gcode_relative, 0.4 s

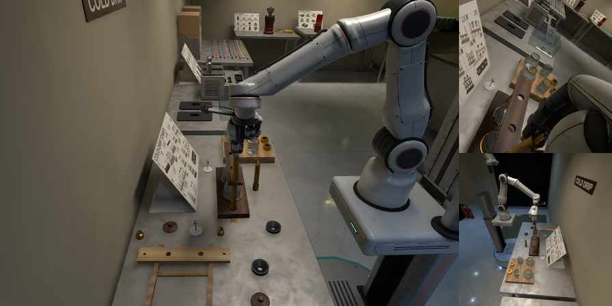R 525 -174 308, 1 -2 -100, -17 -99 2, 11, tips 21 49 176, 34 82 178, 8 81 177, -14 61 80, -31 59 72. Base. Camera 618 702 840, -7 -85 -53, -100 6 3

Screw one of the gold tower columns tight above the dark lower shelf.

G91 G1 X0.4 Y-0.1 Z-0.3 A0.0 B-0.1 C-44.5 S0.0
